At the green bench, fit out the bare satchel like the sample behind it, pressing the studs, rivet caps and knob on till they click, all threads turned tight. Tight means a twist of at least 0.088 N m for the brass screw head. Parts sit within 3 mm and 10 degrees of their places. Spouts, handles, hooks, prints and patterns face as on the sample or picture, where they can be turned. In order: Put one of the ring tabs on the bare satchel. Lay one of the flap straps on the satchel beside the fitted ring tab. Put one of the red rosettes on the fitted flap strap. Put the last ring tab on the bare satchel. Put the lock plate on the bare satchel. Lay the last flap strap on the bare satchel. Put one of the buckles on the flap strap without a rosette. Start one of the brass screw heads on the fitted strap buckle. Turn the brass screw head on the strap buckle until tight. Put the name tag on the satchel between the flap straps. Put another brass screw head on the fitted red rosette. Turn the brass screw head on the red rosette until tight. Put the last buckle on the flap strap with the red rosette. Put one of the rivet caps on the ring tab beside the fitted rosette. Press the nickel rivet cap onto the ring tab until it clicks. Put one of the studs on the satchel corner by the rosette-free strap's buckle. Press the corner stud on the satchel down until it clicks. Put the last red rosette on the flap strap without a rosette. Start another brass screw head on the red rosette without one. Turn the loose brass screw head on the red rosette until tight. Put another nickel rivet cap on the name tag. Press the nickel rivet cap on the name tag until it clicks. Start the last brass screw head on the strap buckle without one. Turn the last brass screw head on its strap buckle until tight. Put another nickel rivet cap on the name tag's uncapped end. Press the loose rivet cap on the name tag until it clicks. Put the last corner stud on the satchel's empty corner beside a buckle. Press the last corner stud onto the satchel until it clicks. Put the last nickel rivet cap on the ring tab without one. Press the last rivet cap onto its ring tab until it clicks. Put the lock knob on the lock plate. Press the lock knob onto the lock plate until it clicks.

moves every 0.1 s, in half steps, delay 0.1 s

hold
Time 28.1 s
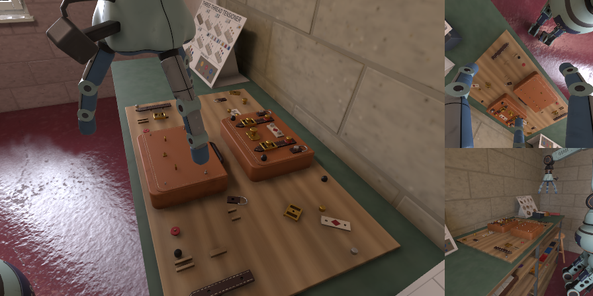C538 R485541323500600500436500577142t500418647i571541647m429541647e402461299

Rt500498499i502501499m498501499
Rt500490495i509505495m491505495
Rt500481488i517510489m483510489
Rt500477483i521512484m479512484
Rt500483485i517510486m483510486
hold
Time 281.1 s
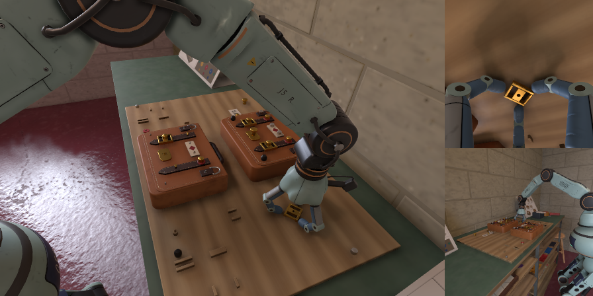C538 R546622348498600507444505418047t500468632i527515631m472516632e477508331

R499508502i501501502
hold
Ri501501503
R499508502500500500500
R501504503494498498500i501501504m501500501
R502502504488496496500
Ri502502504
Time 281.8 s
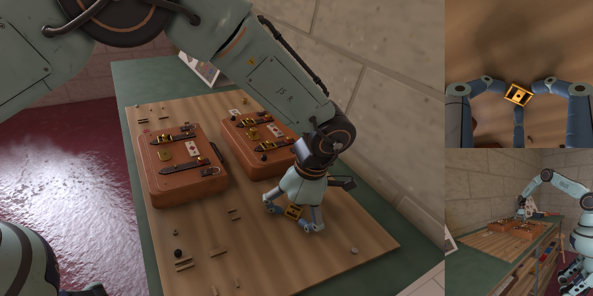C538 R546622348499600504444503417047t500468632i527516631m472516632e477508332

R502504501497500501500
Ri503500502
hold
Rt500505501i497496501m505497500
Rt500511501i496496500m510494500
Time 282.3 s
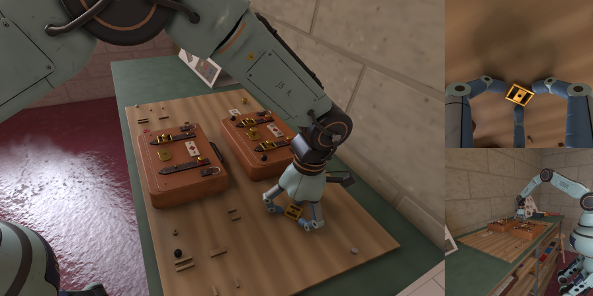C538 R546622349500600500445500417046t500469633i526517633m473516633e476508333

R500502500t500510500i495496499m507496499
Ri495496499m505497499
Rt500500498i497498498m502499498
Rt500501498i494497497m505497497
Rt500503497i492496495m508495495
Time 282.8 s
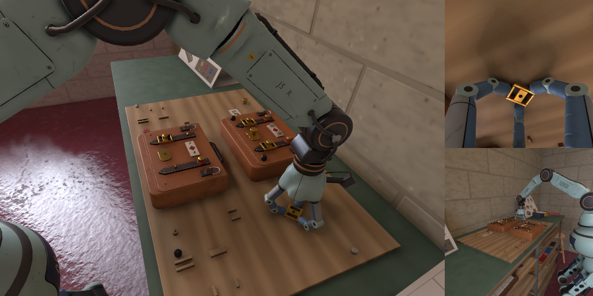C538 R546622349500600500445500417035t500476632i524514633m478512633e476508333

R502502501i492496496m508496496
hold
R500502500t500503499i492497497
Ri492498497
Ri492499497
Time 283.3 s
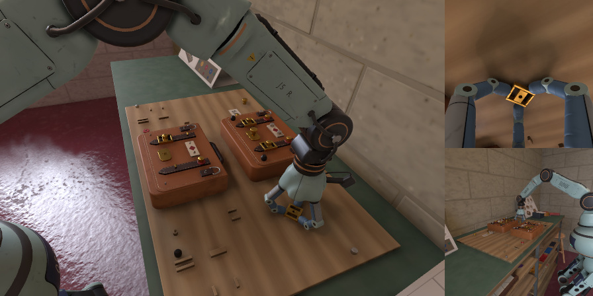C538 R546622349500600500445500417033t500477631i524513632m478512632e476508333

R500504500
Rm508497496
hold
Rt500502499
hold
Ri492500497
hold
R500500500
R500496500
R500490500i491500497
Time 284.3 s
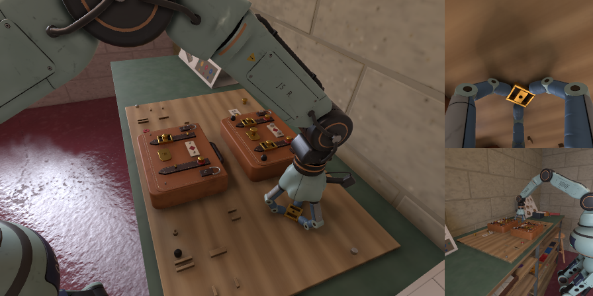C538 R546622349500600500445500417033t500477632i523513632m478511632e476508333

R500480500m509498496
R500476500
R500484500t500501500
hold
hold
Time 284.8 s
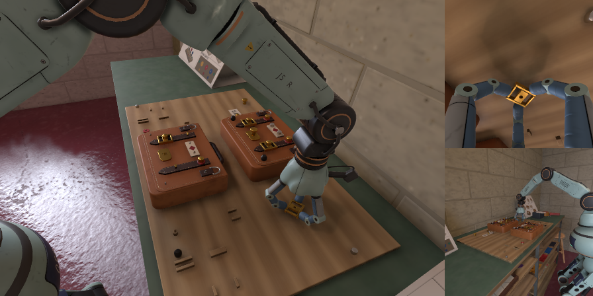C538 R546618349500600500445500417033t500478632i523514632m478511632e475506333

R500492500
R499480502500496500500i492498496
R492464502500486500500
R479454505500472500500
R460456512500456500500m510499496
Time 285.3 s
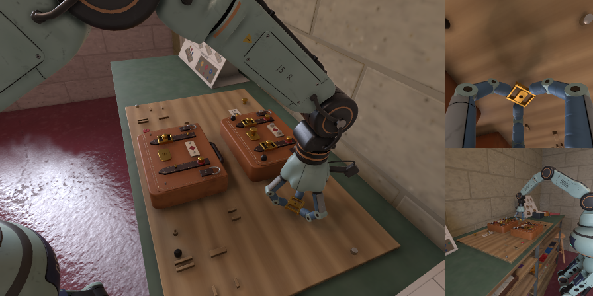C538 R545612349500600500451500413034t500477632i523514632m478511632e472501333

R444466517500442500500
R433478519500430500500
R429484522500424500500
R430488520499422502500
R430488520499422502500
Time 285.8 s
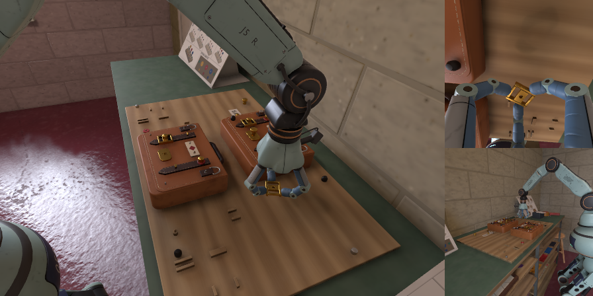C538 R531605353500600501502501400034t500477632i523514632m478512632e462490334

R428488520500420500500
R429488522500420500500
R429488522499420502500
R429488522499422502500
R432488521500422500500
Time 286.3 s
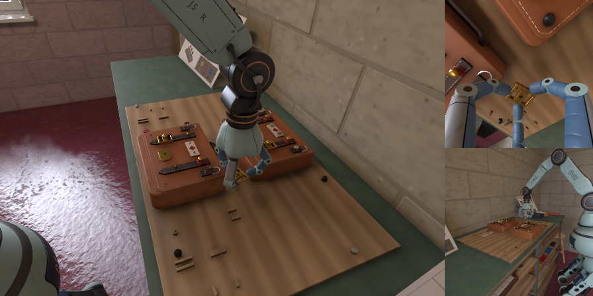C538 R510602359500600500575500433034t500477632i523514632m478512632e448479335

R430490520500420500500
R429490522501420503500t500501500
R429488522501422503500m510499495
R430488520500428500500
R430492520500436500500i492498497
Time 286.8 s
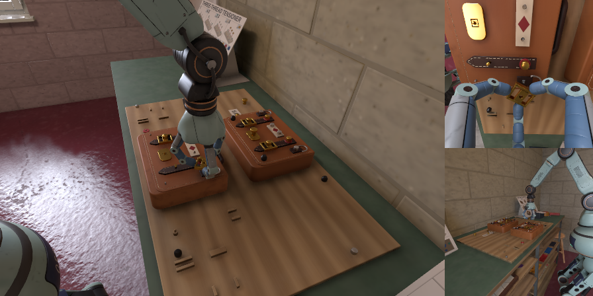C538 R490599365500600500600500501034t500477632i523514632m478512632e435472335

R436500519499450502500
R445508516499464502500
R466516511502480501500t500500499i491498496
R488520504502494501500
R498514499
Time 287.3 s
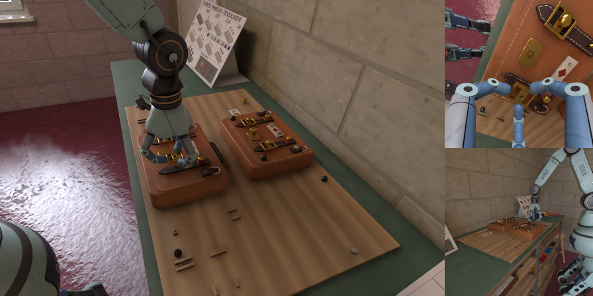C538 R477600369500600500593499536034t500477632i524514632m478512632e431471335

R500504500
hold
hold
hold
R501504498501498503500
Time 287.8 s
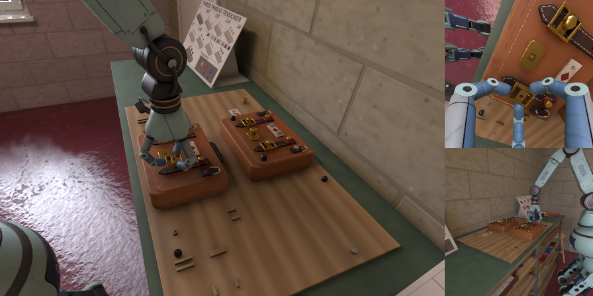C538 R477601369500600500594500535034t500477632i524514632m478512632e431471336

R503508499501496506500
R503508499501498506500
R501506498
R500506500
R500508500
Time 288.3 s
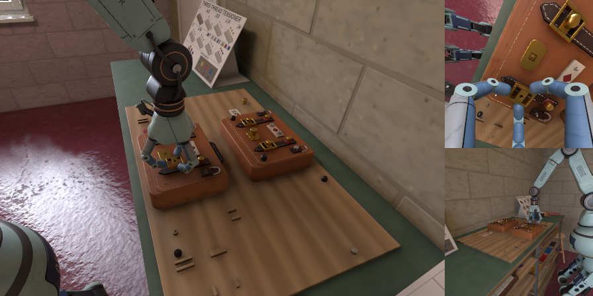C538 R477603368497600501593503537034t500477632i524514632m478512632e433472336

R500508500
R500508500
R500508500t500500501
R500508500
R500508500
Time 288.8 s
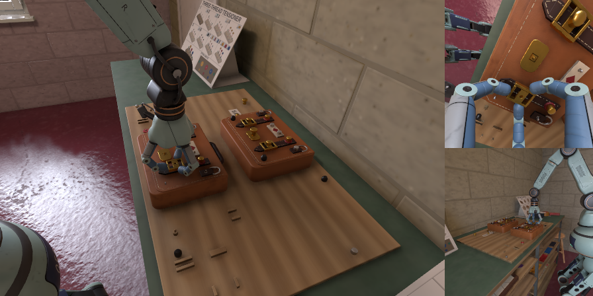C538 R477605368497600501593503537034t500477632i524514632m478512632e435473337

R500508500t500504498i493496497m507496497
R500506500
Rt500503498
Rm508497496
hold
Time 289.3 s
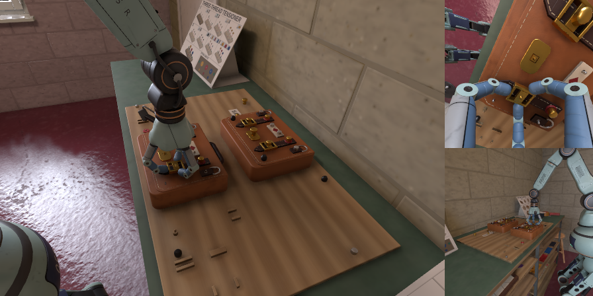C538 R477607368497600501593503537032t500478632i523513632m478511632e436473338

Rt500501499i495498498m506498497
Ri498499499m502499499
Rt500499500i501501500m499501500
Rt500497500i503502500m497502500
Rt500495501i504503501m496503500
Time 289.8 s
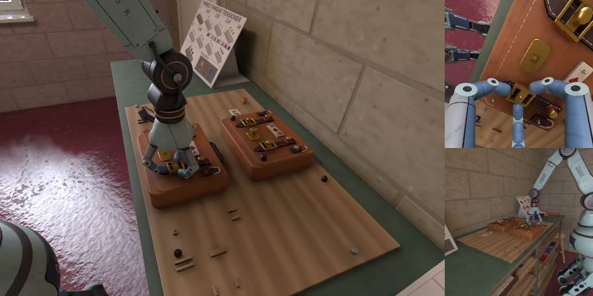C538 R477607368497600501593503537035t500477632i524513632m478511633e436473338

Rt500492501i505503503m494504500
Ri502501500m496503500
Rt500495501m498502500
Rt500496501
hold
hold
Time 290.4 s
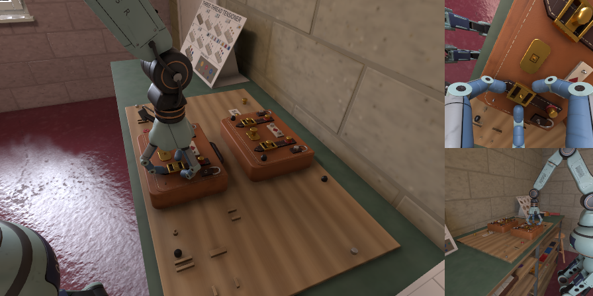C538 R477606368497600501593503537047t500468632i528516632m472515633e436473338

R500482500t500511500i490495500m510495500
R504466498t500512500
R524460487500502500500i490495500m510495500
R549464475500504500500i496498500m505497500
R572482467500508500500t500502500i497498500m503498500
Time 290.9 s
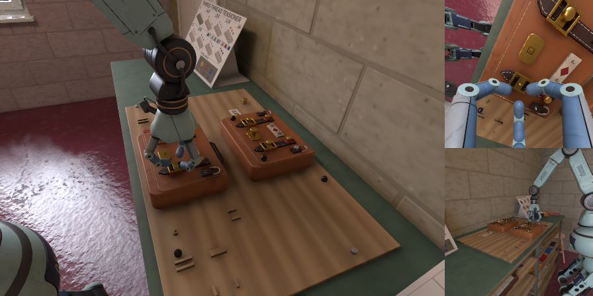C538 R482599366497600501594503535025t500479633i518510633m483510633e433471334

R586502460498512499500t500502500
R590512458498514499500t500499499i498499499m502499499
R590514458498514499500t500502498i495497497m505497497
R590514458499514497500t500501500i498499499m502499499
R588512457499514497500t500504499i496498498m504498498
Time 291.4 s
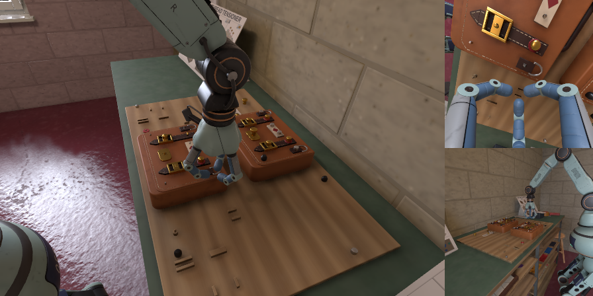C538 R506601355497600501597503524017t500481631i514508631m487507631e447478333

R590512458499516497500t500501502i502501502m497502502
R590514458498516499500t500500501
R590514458499514497500
R590514458499514497500
R590514458499514497500
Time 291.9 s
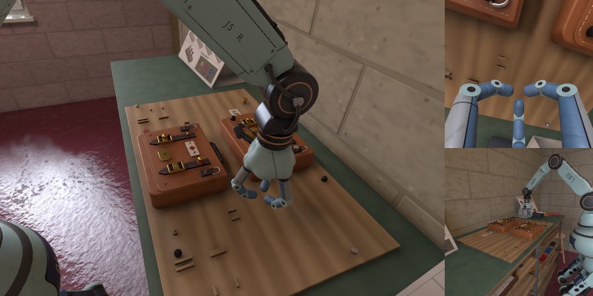C538 R531605343498600501599502510020t500482633i515509633m484509633e463489330

R591514456499514497500
R591512456499516497500
R591512456498516499500
R590514458498514499500
R589514459499514497500
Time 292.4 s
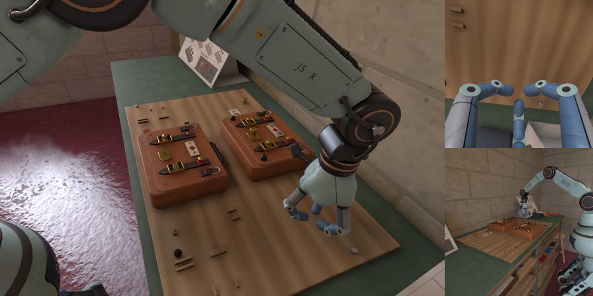C538 R555608332498600500600502496020t500482633i515509633m484509633e478507324

R581512464499514497500
R568510469499512497500
R550506476499508497500
R535504485499506497500
R517502493
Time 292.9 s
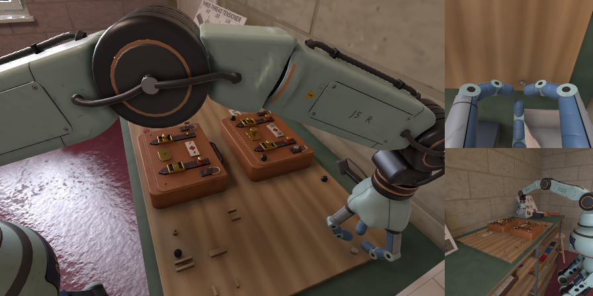C538 R571611324499600500599501486020t500482633i515509633m484509633e487526319

hold
R500500500
hold
R502502501
R502514501
R501526503
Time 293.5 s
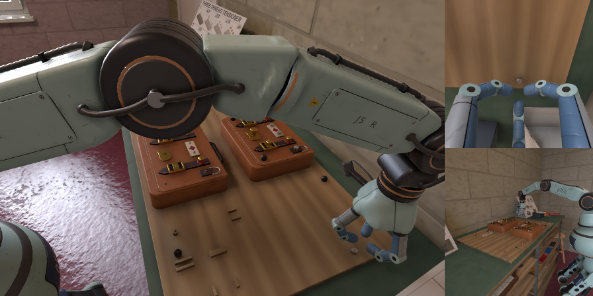C538 R572611324500600500599500486020t500482633i515509633m484509633e487527319

R501532503
R501530503
R499532502
R499530502
R500524500
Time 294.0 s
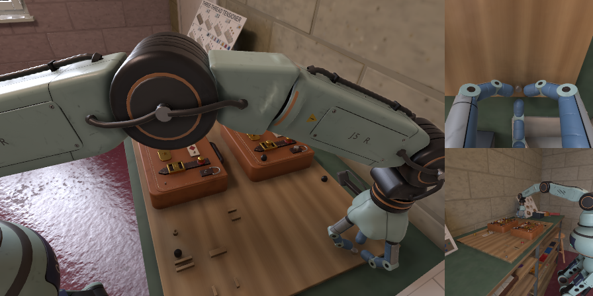C538 R572619325500600500599500486020t500482633i515509633m484509633e488530319

R500514500
R500508500
hold
hold
Rt500505500i496498500m504498500
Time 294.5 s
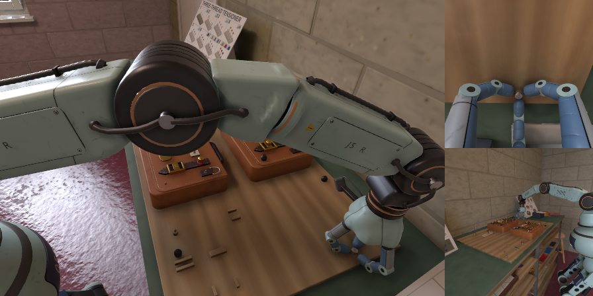C538 R572622325500600500599500486020t500482632i515509633m484509633e489532319

hold
R500504500t500505500i496498500m504498500
R500506500t500504500i496497500m504497500
Rt500504500i496498500m504498500
Rt500499500i499500500m504498500
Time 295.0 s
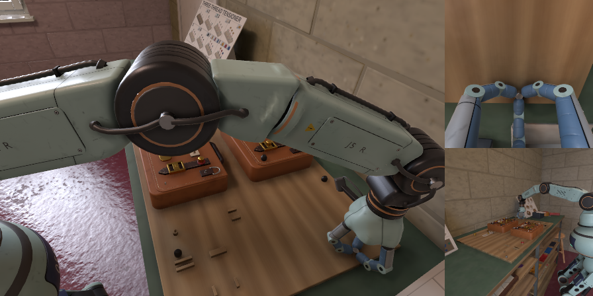C538 R572622325500600500599500486010t500488633i511506633m488507633e489532319

Rt500502498i496498497m504498497
Rt500505496i492496494m507496494
Rt500508495i489494492m510494492
hold
R500502500i491494494m509495494
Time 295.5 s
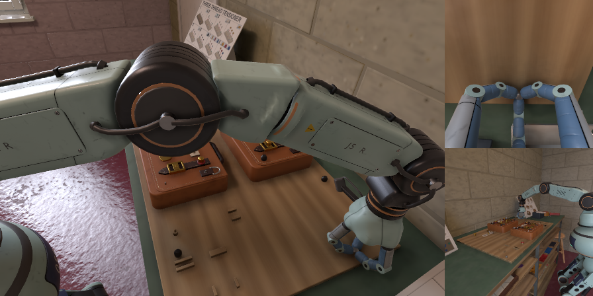C538 R572622325500600500599500486007t500489631i510506631m490506631e489532319

hold
hold
R500492500
R496484502
R480474511500490500500
R462470520500476500500
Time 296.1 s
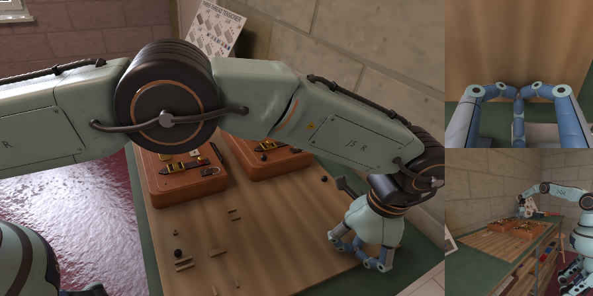C538 R571620325500600500599500487007t500489631i510505631m490506631e488528320

R438470533500462500500
R423474541500450500500
R414474547500440500500
R414476547499434502500
R414478547499432502500
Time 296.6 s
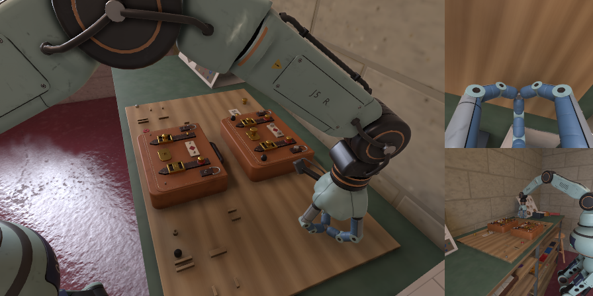C538 R553613335501600500595499530007t500489631i510505631m490506631e475504327

R414480547501432503500
R412480546501432503500
R414480547499432502500
R414478547500432500500
R414478547502432501500
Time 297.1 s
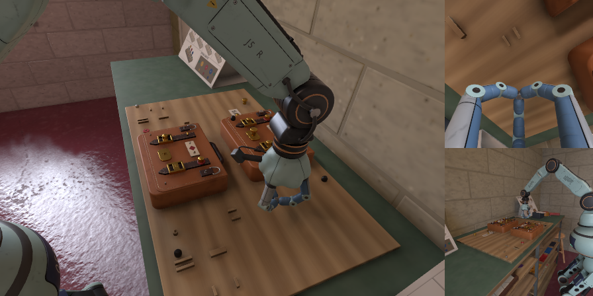C538 R532608346500600500563500578007t500489631i510505631m490506631e464491331

R414478547501432503500
R414480547499432502500
R414480547499438502500
R415482546499444502500
R429492539502458501500
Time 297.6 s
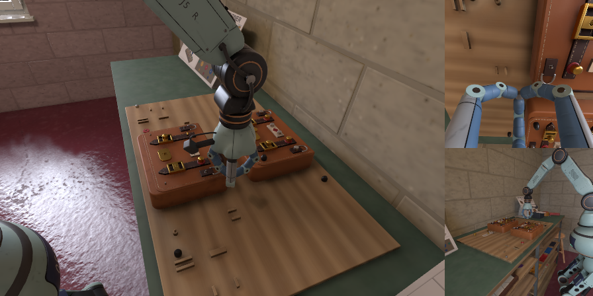C538 R508602359500600500506500600007t500489632i510505631m490506631e448479335

R445504530502470501500m508495495
R469514517499484502500
R490518508
R499512502
R500504500502500501500
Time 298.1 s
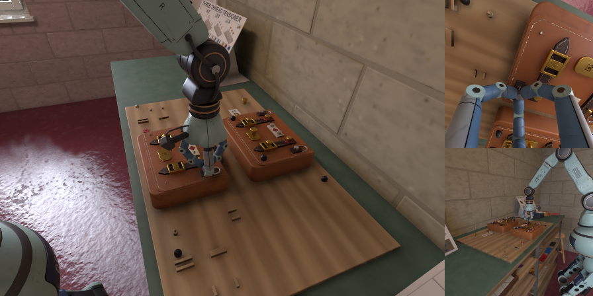C538 R496603366500600499481501598007t500489632i510505631m490505631e442476337

hold
hold
hold
R501504498
R501510498
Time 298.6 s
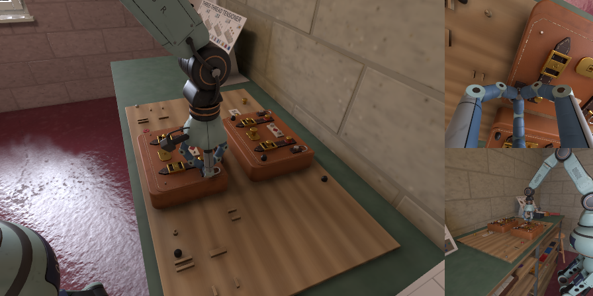C538 R496603366500600500481500598007t500489632i510505631m490505631e442477338

R500510500
R500506500
R500506500
R500508500
R500508500
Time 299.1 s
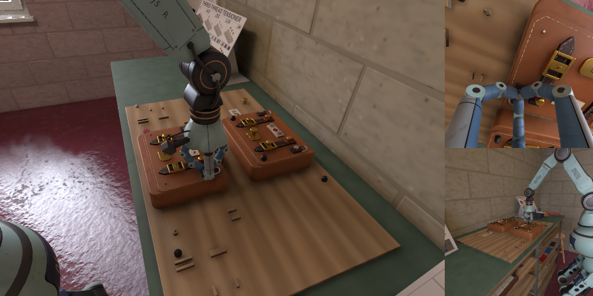C538 R496606366500600500481500598007t500489632i510505631m490505631e444478338

R500508500
R500506500
R500500500
hold
hold
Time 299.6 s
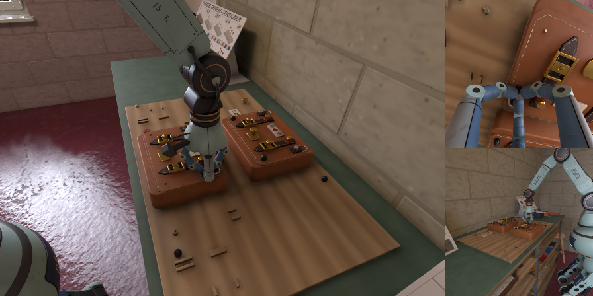C538 R496607366500600500481500598006t500489631i510505631m490505631e444478338

hold
hold
hold
Ri492495495m507496496
Rt500503498i496497498m503498498
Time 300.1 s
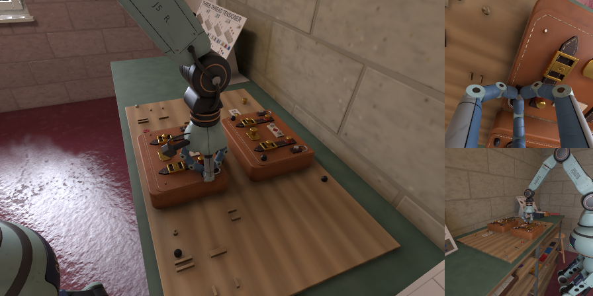C538 R496607366500600500481500598006t500489632i510505631m490505631e444478338

R500500500t500499500i501500500m499500500
Rt500497500i502501500m498501500
R500500500t500496500i504502500m497502500
Rt500494500i505503500m495503500
hold
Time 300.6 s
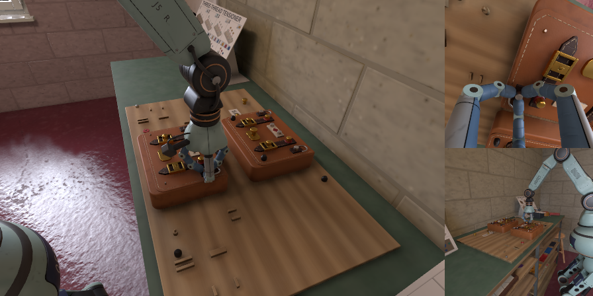C538 R496607366500600500481500598015t500484632i514507632m486507632e444478338

Ri502502501m498502501
Rt500499501m499501501
hold
R500500500
R500498500
R500496500
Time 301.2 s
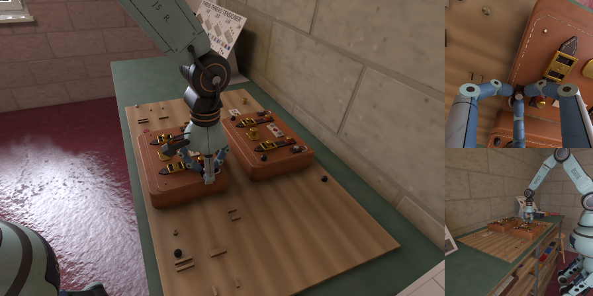C538 R496606366500600500481500598021t500481633i516509633m484509632e444478338

R500490500
R500484500
R500486500
R500494500
hold
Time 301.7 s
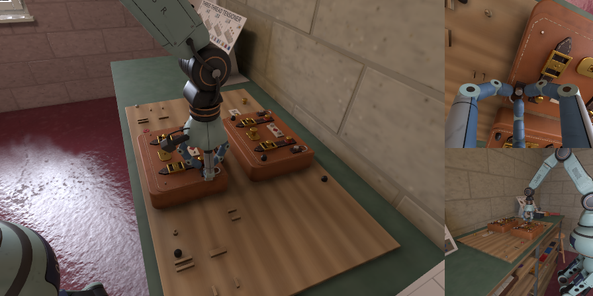C538 R496604366500600500481500598021t500481633i516509633m484509632e443477337

hold
R500496500t500506500i496497500m504498500
R500492500
Rt500505500i496497500m505498500
Rt500505500i495498500m505498500
R500502500t500505500i495498500m504498500
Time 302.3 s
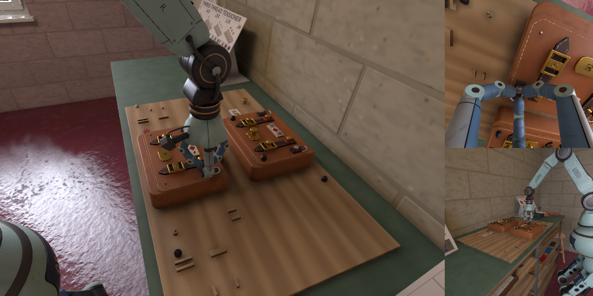C538 R496603366500600500481500598011t500487633i512506633m488507633e442476337

Rt500505500i495498500m504497500
R499504502t500505500i495497500m504497500
Rt500505500i495497500m504497500
R500502500t500501499i499499499m501499499
R500504500t500504497i496497496m504498497
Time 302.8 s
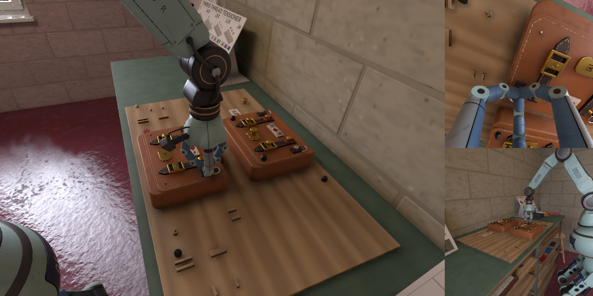C538 R496603366500600500481500598000t500493634i507504634m493504634e442477337

R500510500t500506496i493496494m507496495
R500516500i493496496
R500522500m506496496
R500526500
R503528499t500504499
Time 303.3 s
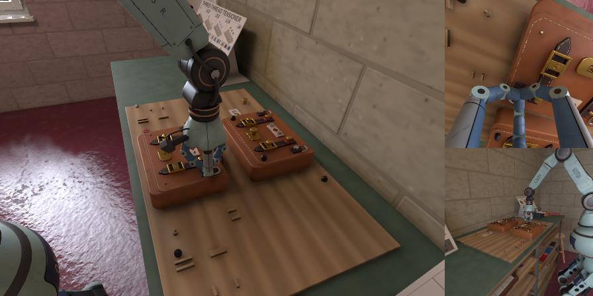C538 R495604366500600500481500598000t500495631i506505632m494504631e443477338

R503530499
hold
Ri494495498
R503518499
R503508499
R501496498
